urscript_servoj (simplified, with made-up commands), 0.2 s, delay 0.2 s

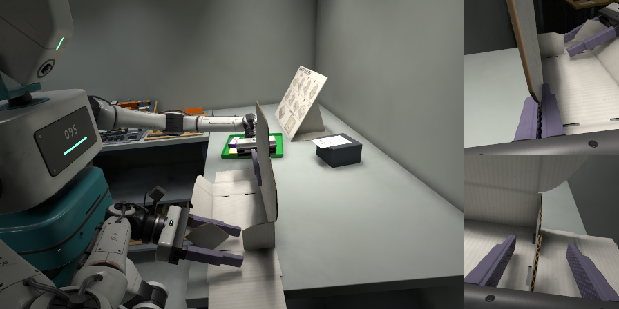R joints 71 31 -110 131 -8 -100 106, 486 -100 30, 93 0 -37, 0 -100 0, 80. L joints 60 38 -57 59 131 -76 -85, 573 122 60, 0 -93 -37, -100 -1 0, 3. Torso joints 311. Base. Camera 509 -562 467, -2 91 -42, 100 -2 -10
right: servoj([1.2444, 0.5484, -1.9224, 2.2853, -0.1366, -1.7490, 1.8529])
right: rq_move(96)
left: servoj([1.0531, 0.6610, -0.9921, 1.0268, 2.2870, -1.3290, -1.4812])
left: rq_move(250)
set_torso([0.311])
set_base([0.000, 0.000, 0.0000])

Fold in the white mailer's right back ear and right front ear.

right: servoj([1.3243, 0.5686, -1.8181, 2.2116, 0.1098, -1.6075, 1.7822])
right: rq_move(145)
left: servoj([1.0525, 0.6603, -0.9921, 1.0277, 2.2864, -1.3304, -1.4845])
left: rq_move(255)
set_base([0.000, 0.000, 0.0001])
